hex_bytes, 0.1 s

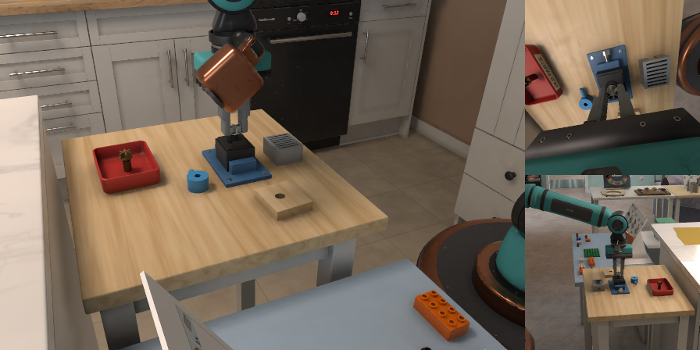R -45 302 701, 0 100 0, 92 0 40, 19. Camera 378, 0 49 87, 100 -1 0

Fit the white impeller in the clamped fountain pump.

80580181F800800800FFF
